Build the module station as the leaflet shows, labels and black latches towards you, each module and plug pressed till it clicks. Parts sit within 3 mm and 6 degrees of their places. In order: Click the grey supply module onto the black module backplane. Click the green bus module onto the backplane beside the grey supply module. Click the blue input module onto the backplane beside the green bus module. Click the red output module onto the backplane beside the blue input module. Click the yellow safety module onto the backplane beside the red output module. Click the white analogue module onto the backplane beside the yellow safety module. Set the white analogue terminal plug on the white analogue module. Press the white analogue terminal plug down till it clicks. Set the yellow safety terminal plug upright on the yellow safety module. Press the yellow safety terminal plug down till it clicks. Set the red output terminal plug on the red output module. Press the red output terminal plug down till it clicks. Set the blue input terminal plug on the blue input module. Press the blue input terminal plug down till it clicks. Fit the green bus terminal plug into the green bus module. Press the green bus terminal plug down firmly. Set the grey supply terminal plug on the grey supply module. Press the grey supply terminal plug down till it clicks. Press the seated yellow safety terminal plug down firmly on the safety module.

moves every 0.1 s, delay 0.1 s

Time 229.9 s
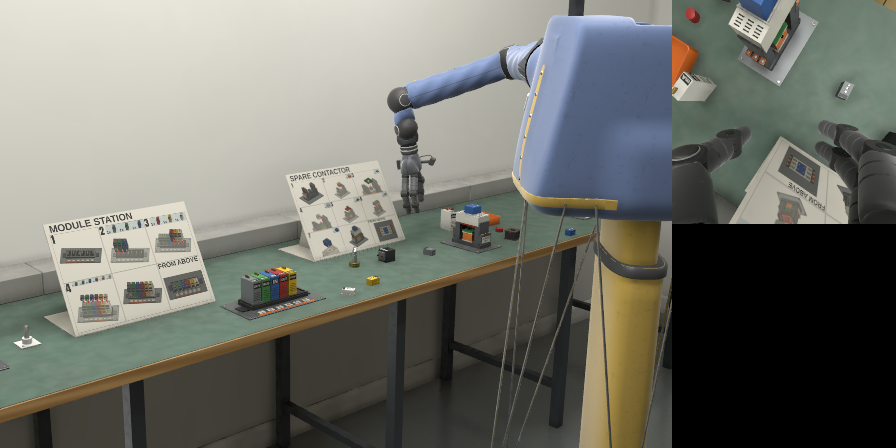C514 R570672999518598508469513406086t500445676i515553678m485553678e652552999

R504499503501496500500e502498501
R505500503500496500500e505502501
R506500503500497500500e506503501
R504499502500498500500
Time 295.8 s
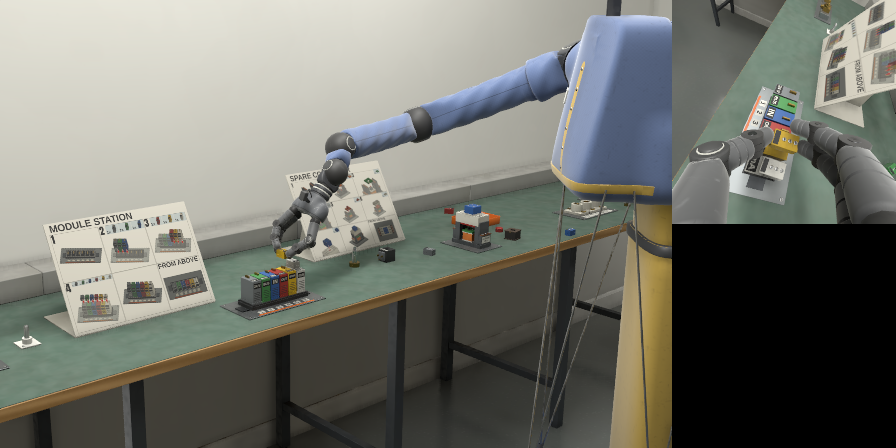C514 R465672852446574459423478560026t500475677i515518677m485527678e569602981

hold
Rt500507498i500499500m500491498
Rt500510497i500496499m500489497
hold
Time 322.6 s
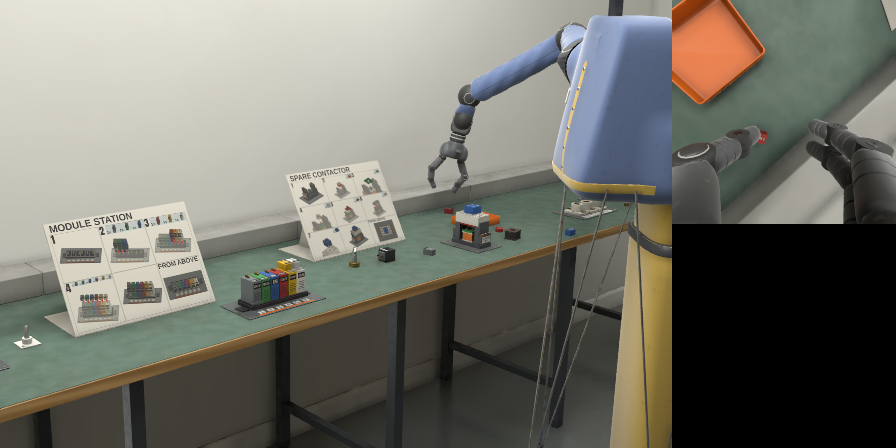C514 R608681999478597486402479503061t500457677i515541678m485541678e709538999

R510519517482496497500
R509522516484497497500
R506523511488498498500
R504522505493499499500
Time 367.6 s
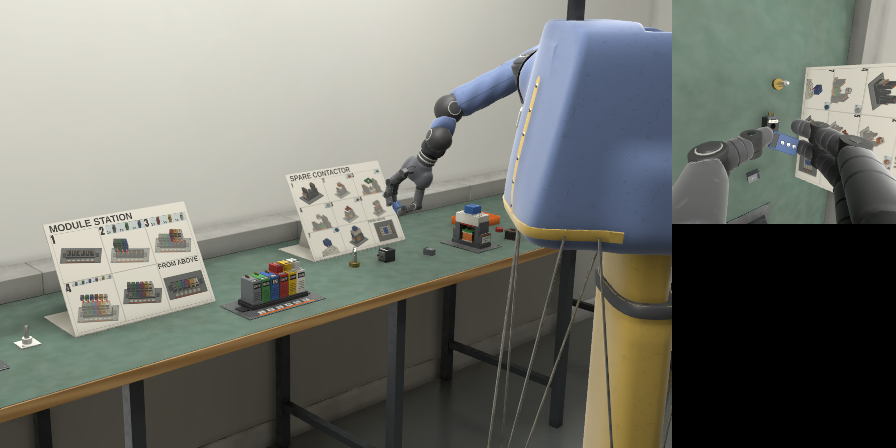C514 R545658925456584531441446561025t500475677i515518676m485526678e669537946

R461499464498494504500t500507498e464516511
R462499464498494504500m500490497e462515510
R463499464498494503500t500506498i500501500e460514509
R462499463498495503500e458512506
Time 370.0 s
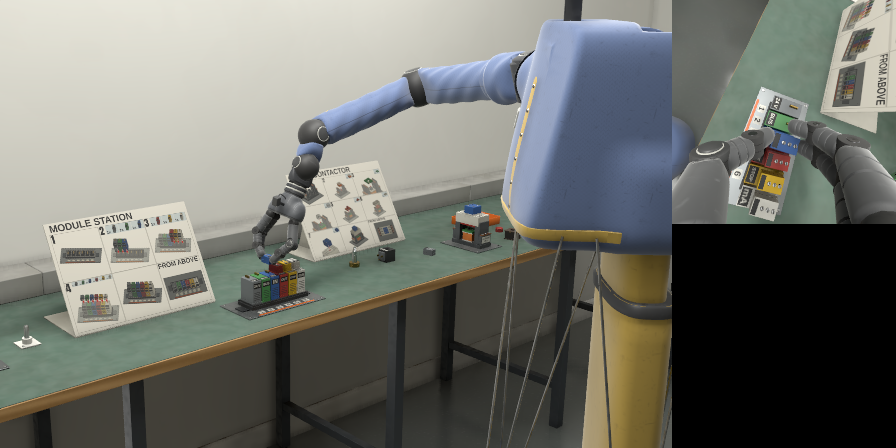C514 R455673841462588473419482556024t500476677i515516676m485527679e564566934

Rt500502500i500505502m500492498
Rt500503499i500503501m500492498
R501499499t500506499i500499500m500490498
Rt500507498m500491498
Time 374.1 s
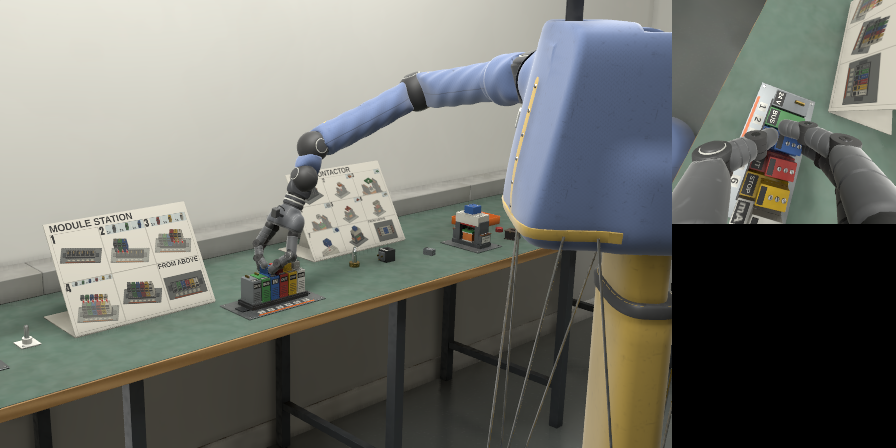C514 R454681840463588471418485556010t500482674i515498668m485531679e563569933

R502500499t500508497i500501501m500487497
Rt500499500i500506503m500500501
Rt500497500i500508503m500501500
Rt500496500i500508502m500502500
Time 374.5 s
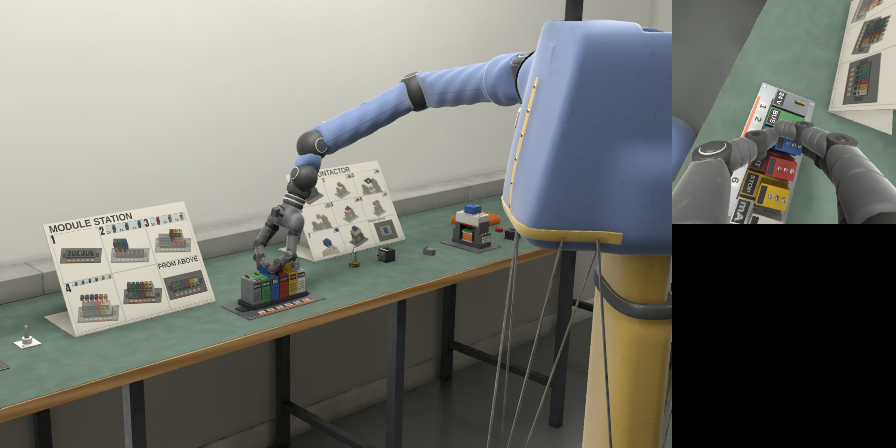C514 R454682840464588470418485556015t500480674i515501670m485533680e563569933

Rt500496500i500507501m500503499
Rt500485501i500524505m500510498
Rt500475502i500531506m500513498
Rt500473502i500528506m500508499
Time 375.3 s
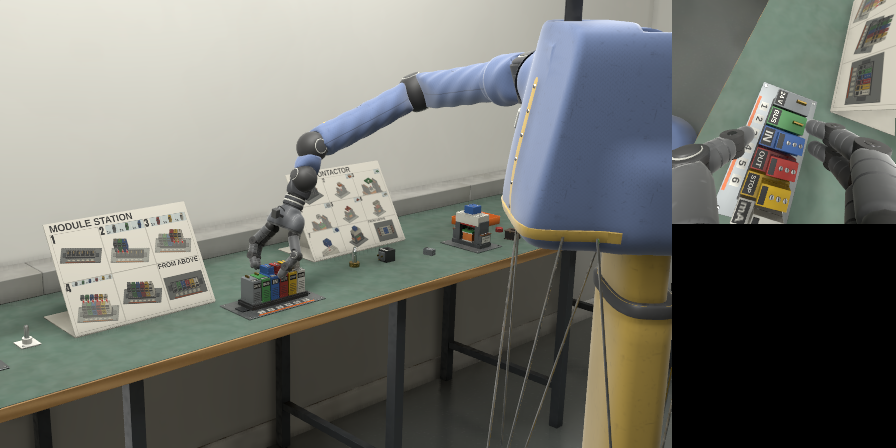C514 R454682840464588470418486555065t500453677i515539678m485542678e563570933

Rt500505500
Ri500501500
R501498499
hold
R501497499
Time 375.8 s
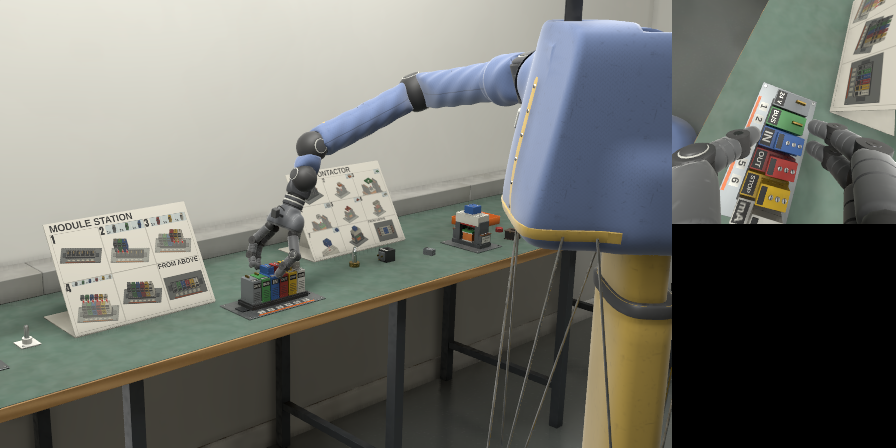C514 R454682840464588470418486555061t500458677i515541678m485541678e563570933

R501495499
R501491499
R501487499
R498483502
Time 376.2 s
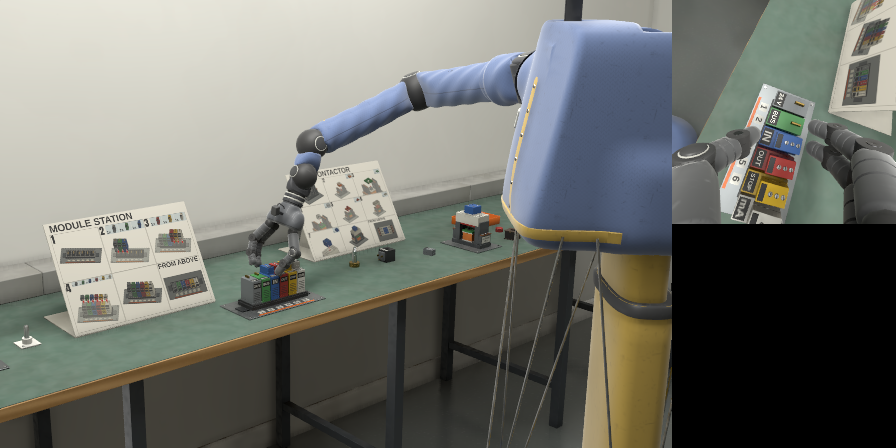C514 R454679840464588470418485555061t500458677i515541678m485541678e563568933

R495482505
R496488503
R499495500
hold
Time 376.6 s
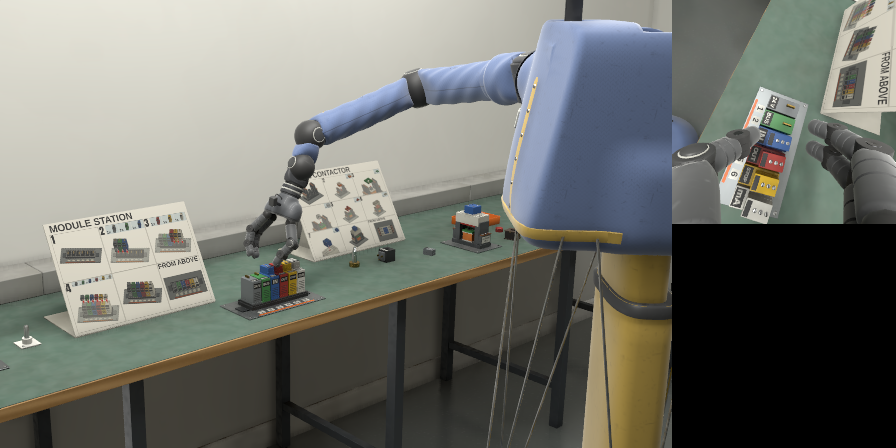C514 R453674842464588470418486555061t500458677i515541678m485541678e563567934

hold
R493496506
R486494512e497496499
R484496514e495495498
R487500511
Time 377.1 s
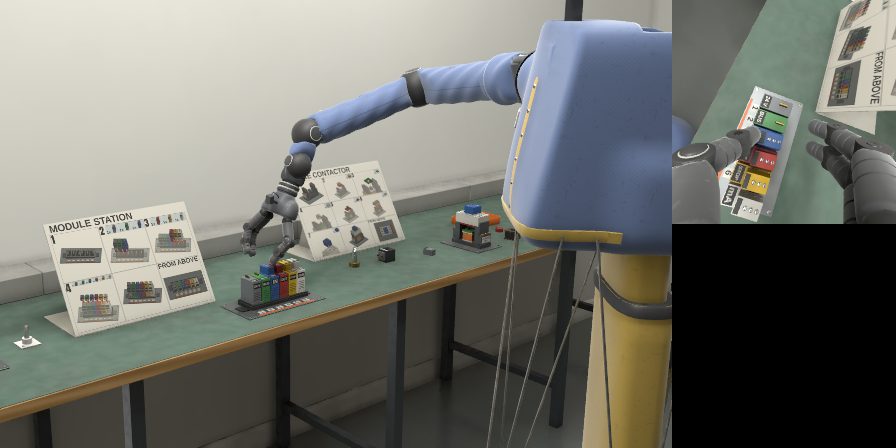C514 R448673846464588470418486555061t500458677i515541678m485541678e562565933

R492504506
R498507501
R502508499
R504508498
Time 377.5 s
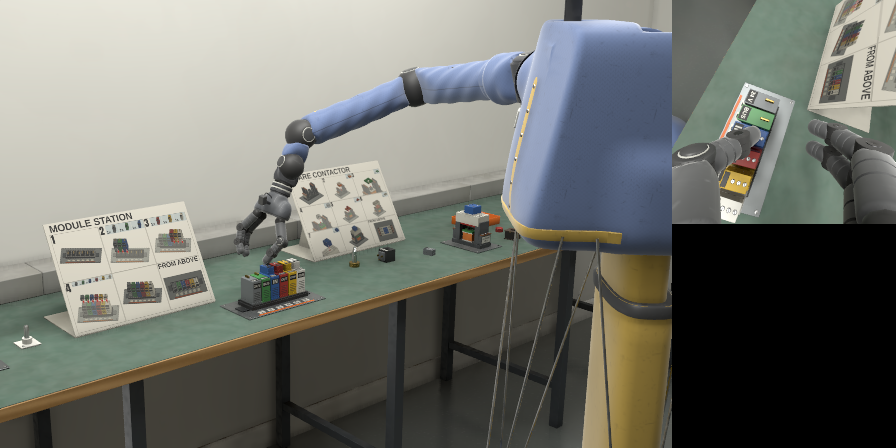C514 R445675848464588469418486555060t500458676i515541678m485541678e561566933

R504512498
R503516498
R502519499
R502520499t500495502
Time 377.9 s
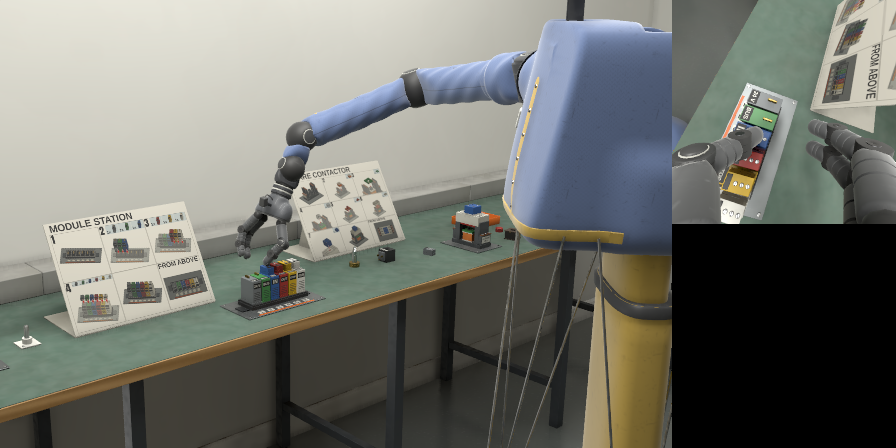C514 R446676847466588468418488555056t500463674i515541678m485541678e561567932

Rt500493503
R501519500t500491504
Rt500490504
Rt500489505
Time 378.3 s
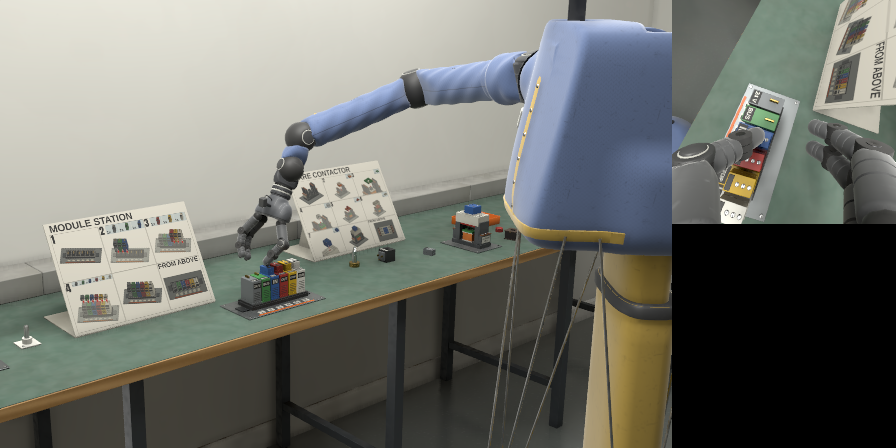C514 R446677847467588467417490555055t500463674i515541678m485541678e561567932

Rt500488505
R502521499t500487505
R503523499t500487505
Rt500486505
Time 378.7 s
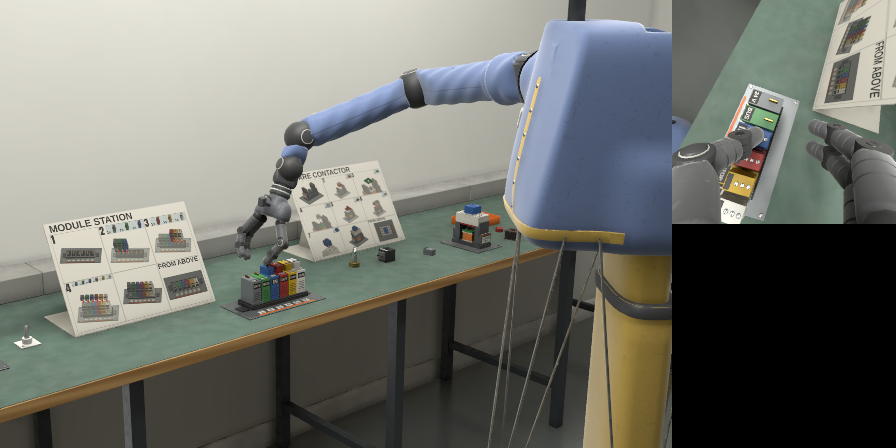C514 R446676848467588466417491556056t500463675i515541678m485541678e561568932

R502522499t500485504
R500515500t500484504
R499507500t500483504
R500501500t500484503
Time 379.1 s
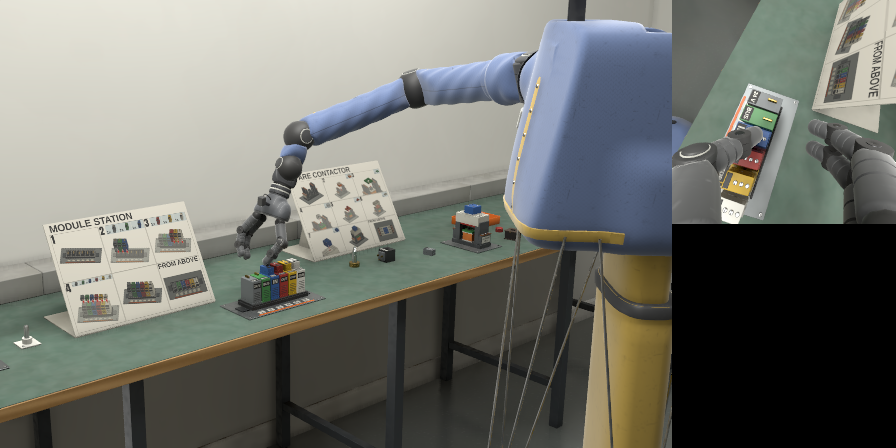C514 R445676849467588467417490556062t500456678i515541678m485541678e560567932

R503495497
R515486489e509493506
R524478484t500494500e512490508
R519482488t500505498
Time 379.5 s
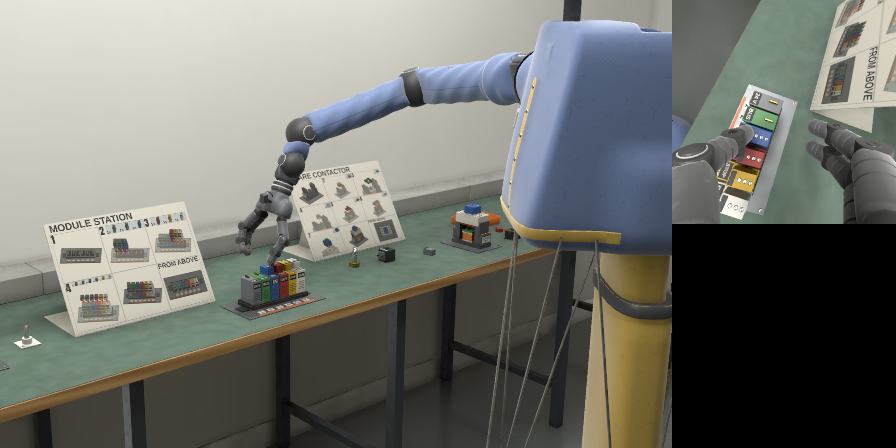C514 R451670845464588470418486555073t500446679i515541678m485541678e564564934

Rt500511498
R500499498t500511498
hold
hold
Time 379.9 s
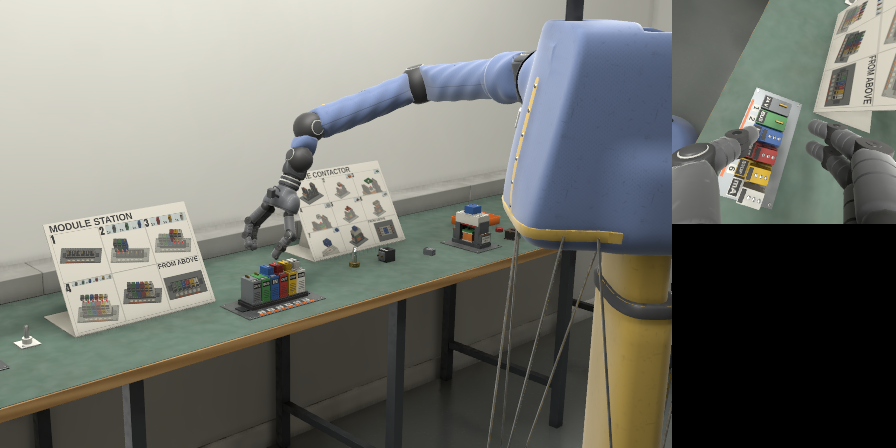C514 R451669845464588470418486555062t500457677i515541678m485541678e564564934

hold
R500494508503498503500
R497492518505496507500
R494494526507494509500
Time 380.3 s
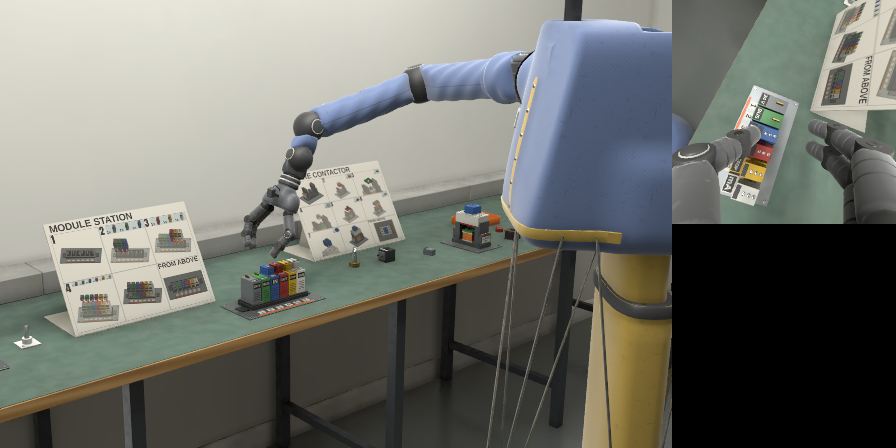C514 R450668850460587473417477551061t500458677i515541678m485541678e567563936

R492497533509493509500
R490500537510492508500e513495507
R490502538509491507500
R491502532506491504500
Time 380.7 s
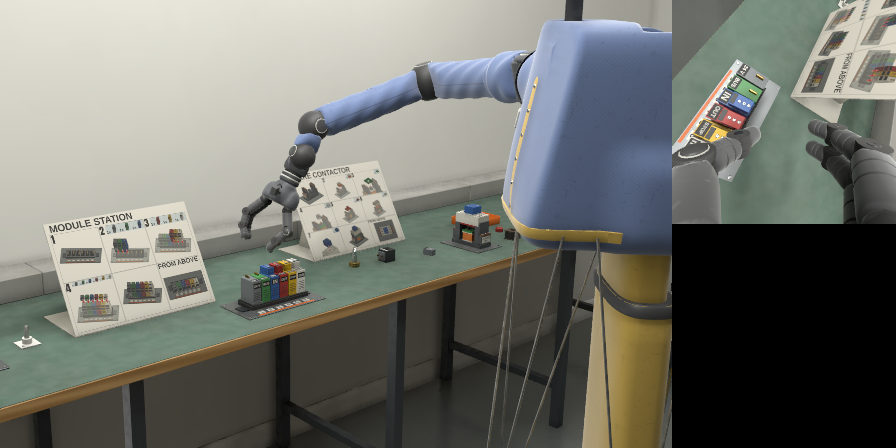C514 R445668867454586478414463535061t500458677i515541678m485541678e573561939

R495503524503493502500
R498501512
R500499503
R501498499501500500500
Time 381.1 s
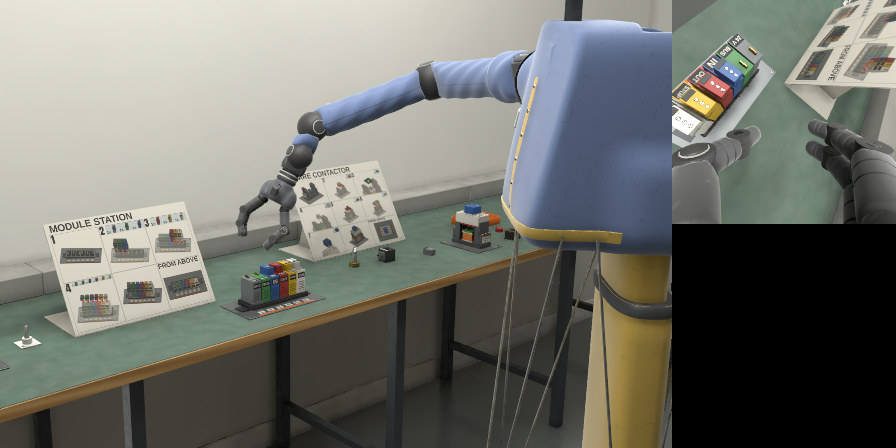C514 R444669872454586477413461531061t500458677i515541678m485541678e575561940

R501499498
hold
B505499500
B515496500
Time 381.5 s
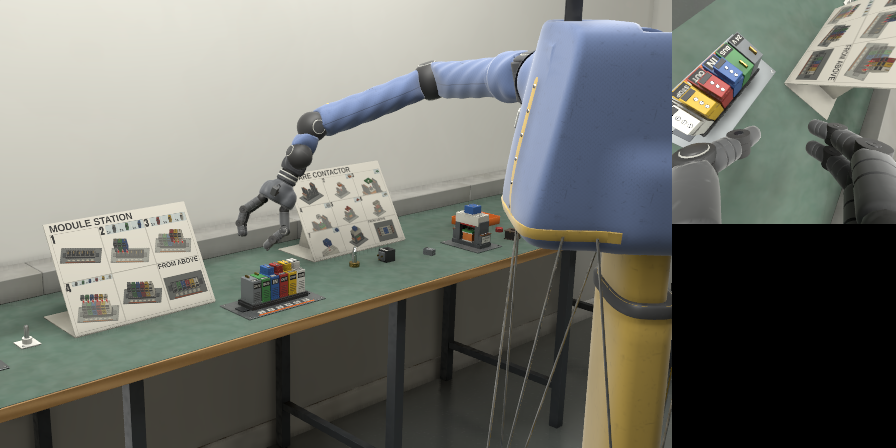C514 R443669872454586478413461530061t500458677i515541678m485541678e574561940

B525494500
B533492500
R499501499500500500500 B539491500
B543490500
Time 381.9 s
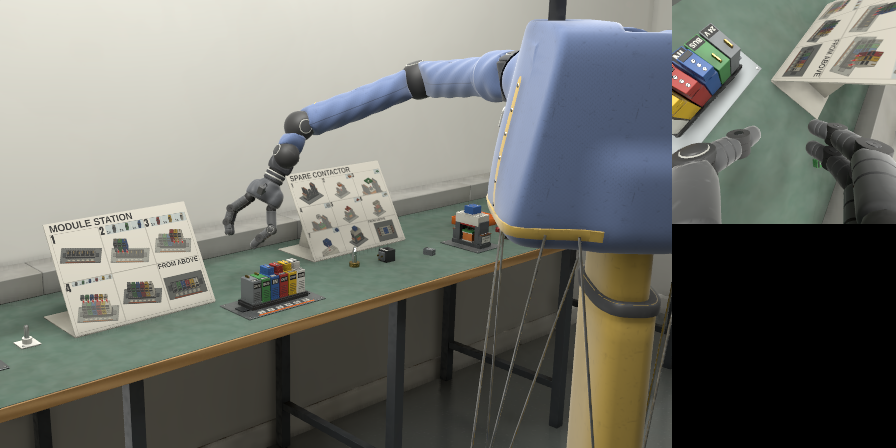C514 R429670876454586478413461531061t500458677i515541678m485541678e560562944

B544489500
B543489501
B540490501
B533492500
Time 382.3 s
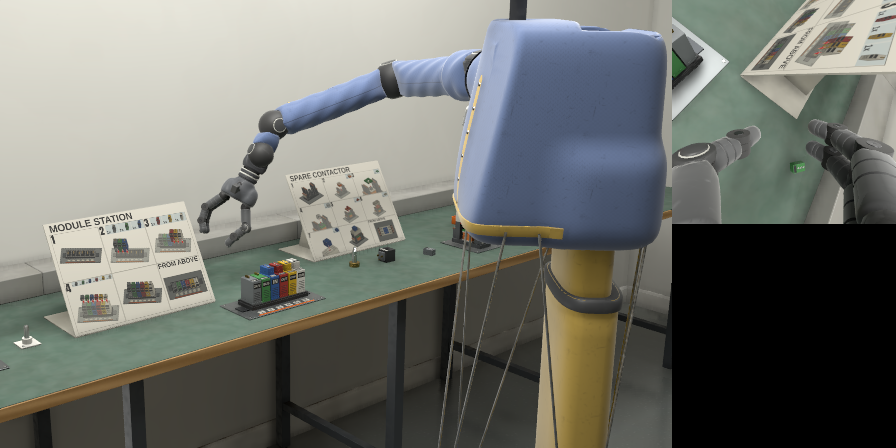C514 R409669882454586478413461531061t500458677i515541678m485541678e542561949

B525494500
B515497500
B506499500
hold
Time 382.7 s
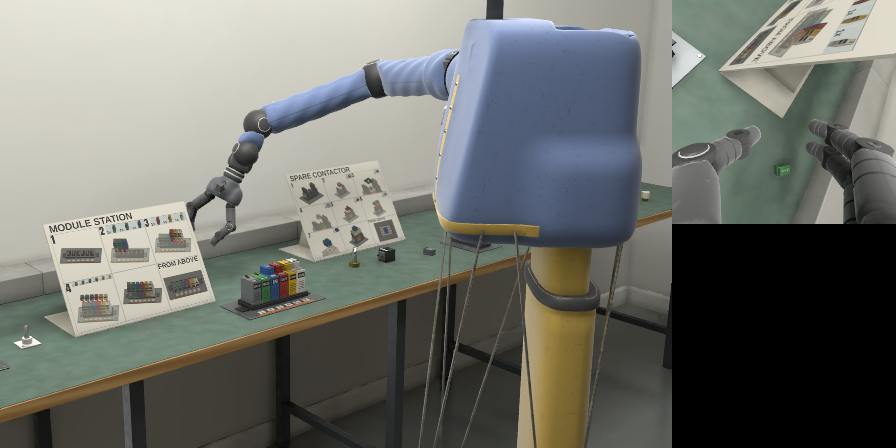C514 R404669883453586478413461530061t500458677i515541678m485541678e535561952

hold
hold
hold
R495503513500496500500
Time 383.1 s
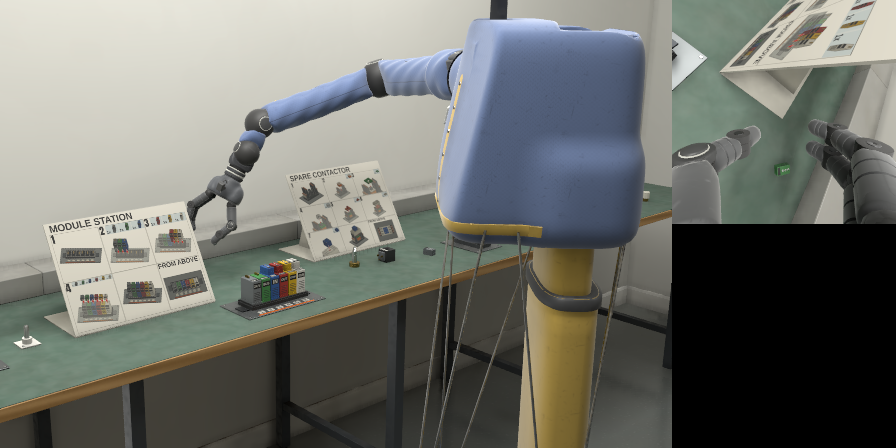C514 R404669883453586478413461531061t500458677i515541678m485541678e534561951

R493506527498491500500
R492510534495488499500
R492513534492487497500
R491514530489488497500
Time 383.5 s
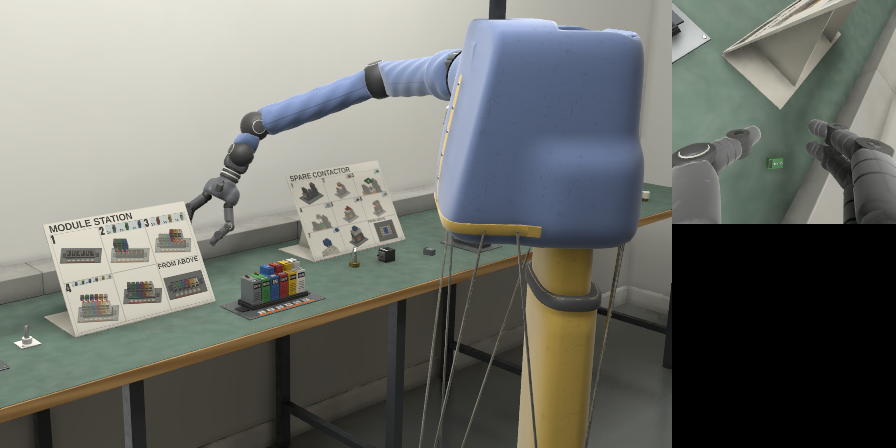C514 R400674896460585464408465518061t500458677i515541678m485541678e534563951

R492515526488490497500e480509490
R494517521487491497500e473511487
R495518518486491497500
R496522516486492497500
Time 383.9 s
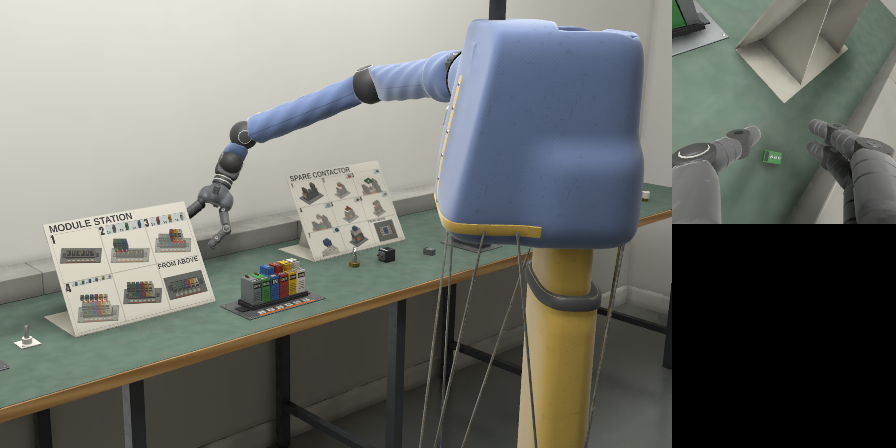C514 R397682906471577443405472510061t500458677i515541678m485541678e525567946

R496525514487493497500
R498526509490495498500
R499523504495497499500
R501512500498499500500
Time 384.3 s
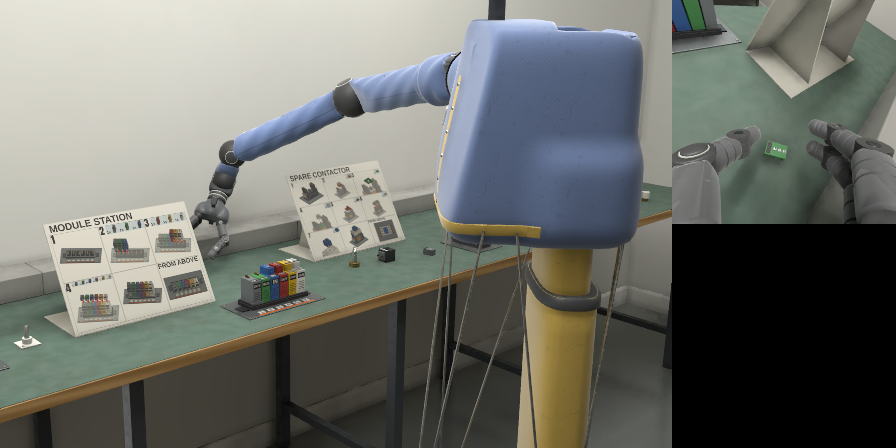C514 R396694911479567429403476507061t500458677i515541678m485541678e512577936

R502502498
hold
R501498499
hold
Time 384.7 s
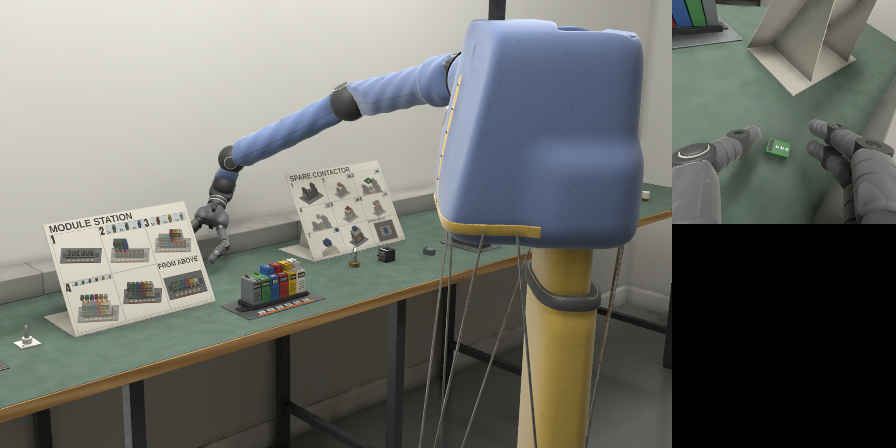C514 R396694911479567429403476507061t500458677i515541678m485541678e511578935

hold
hold
hold
R503505498e490506490
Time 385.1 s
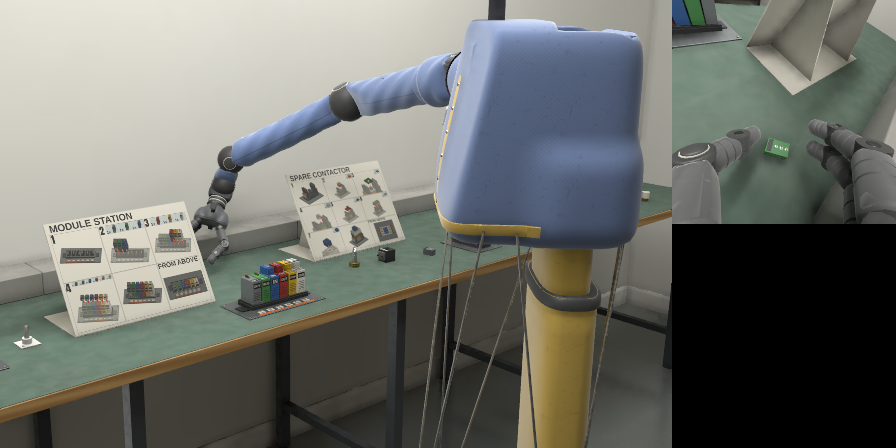C514 R396695911479567429403476507061t500458677i515541678m485541678e511578935

R503512498500500499500
R502515497
R502515497t500505500i500496500m500496500
R502510499t500513500i500488500m500488500
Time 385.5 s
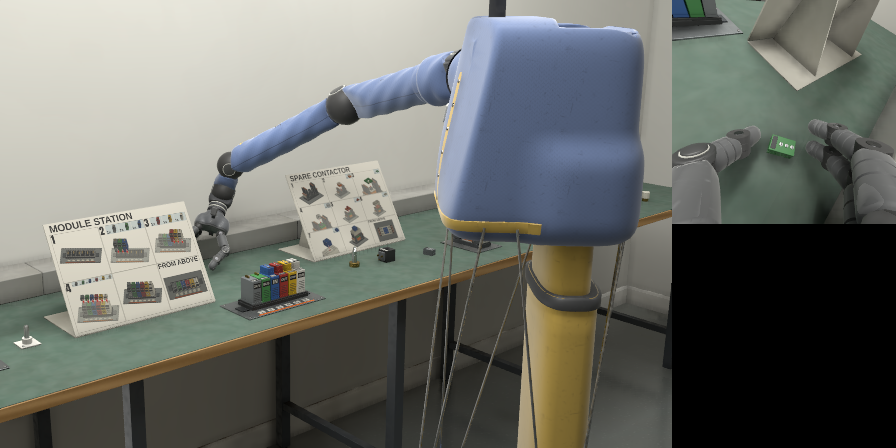C514 R396701910479567429403477507059t500459677i515540678m485540678e508581932

R502507499i500488500m500488500
R502503498t500513500i500488500m500488500
R501502498t500505498i500497499m500497499
Rt500519494i500486496m500486496
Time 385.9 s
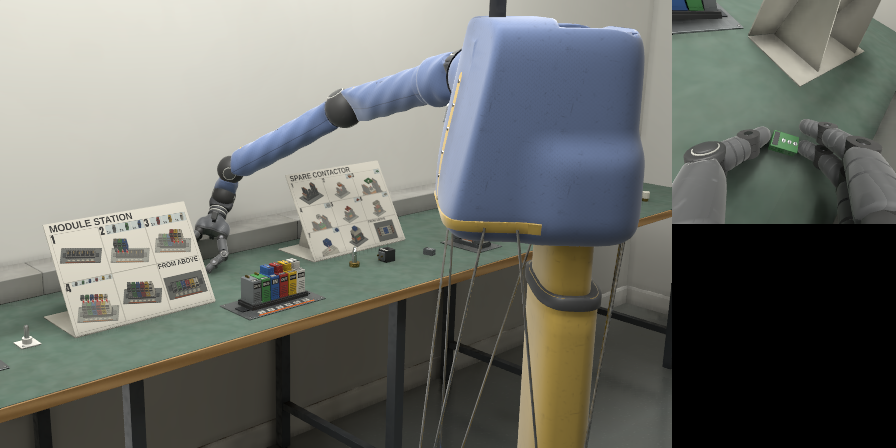C514 R396703911480567429403478507032t500473676i515527678m485528678e507582931

Rt500532485i500475491m500474491
Rt500541478i500467486m500465485
Rt500535480i500477490m500462484
R502497498t500528486i500491497m500462486
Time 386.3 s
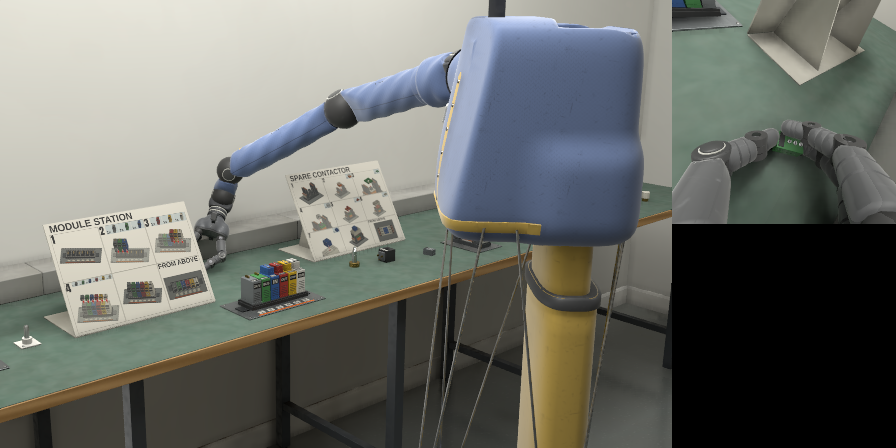C514 R396704911479567429403477507008t500486672i515497666m485534679e508583931

R501492498t500519492i500504504m500463488
R501485498t500514495i500508505m500467489
R502477498t500510497i500511506m500471491
R502472499t500505498i500512505m500476493
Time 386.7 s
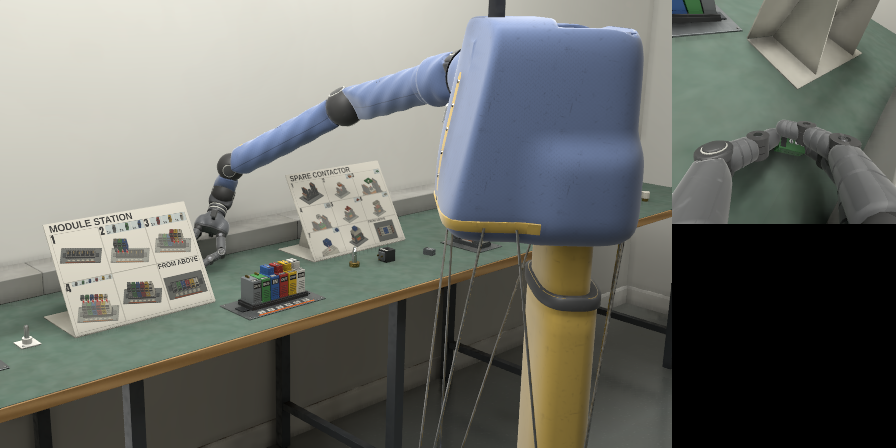C514 R396697910479567429403477507014t500483674i515506672m485533679e510579933

R502470499t500500501i500512505m500481495
R501474498500500500500t500497501i500513504m500486496
R501485499t500497501i500512504m500491498
hold
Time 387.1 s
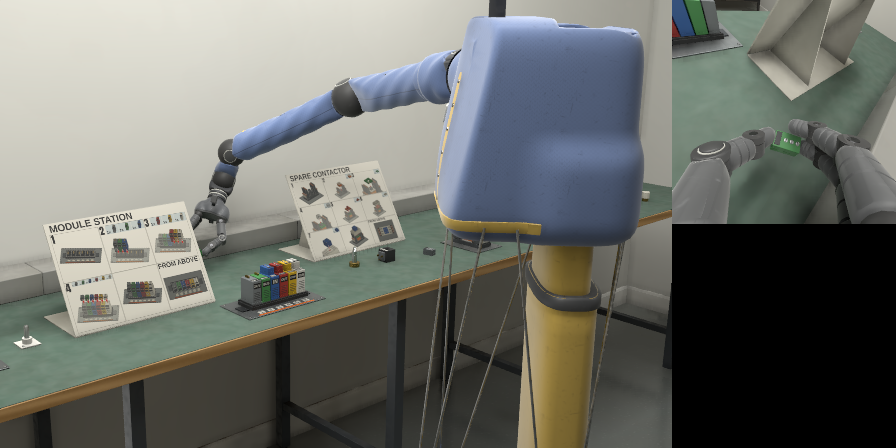C514 R396689910479567429403477507026t500475677i515520677m485528678e513574937

Rt500503499i500503501m500492498
Rt500507498i500498499m500491498
R502496498501500500500t500509497i500496498m500489497
R505486496504502501500
